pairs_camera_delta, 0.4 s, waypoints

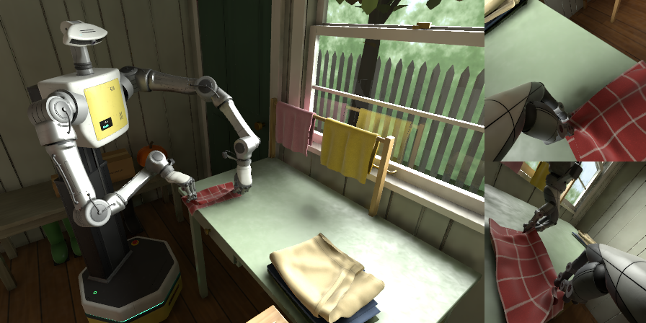R -229 166 1327, 28 90 33, 86 -8 -50, 0, tips 20 57 130, 29 59 137, 5 41 130, -11 46 128. L -28 136 1400, -29 56 78, -33 -82 46, 0, tips 18 -47 134, 27 -55 136, 6 -52 136, -11 -51 132. Base. Camera 1598, -2 -89 -46

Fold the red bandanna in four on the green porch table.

R: position x=+0 y=+1 z=+3 rotation rx=+0.1 ry=+1.2 rz=+0.1 thumb thumb_x=-2 thumb_y=-4 thumb_z=+0 index index_x=-5 index_y=-8 index_z=-4 middle middle_x=+1 middle_y=+10 middle_z=+3 ring ring_x=+0 ring_y=+10 ring_z=+2 | L: position x=+1 y=+1 z=+2 rotation rx=+0.2 ry=+0.0 rz=+0.2 thumb thumb_x=+0 thumb_y=-8 thumb_z=-4 index index_x=-3 index_y=+2 index_z=-2 middle middle_x=+0 middle_y=-3 middle_z=-2 ring ring_x=+0 ring_y=-8 ring_z=+0 | base forward=+0 left=+0 turn_left=+0.0
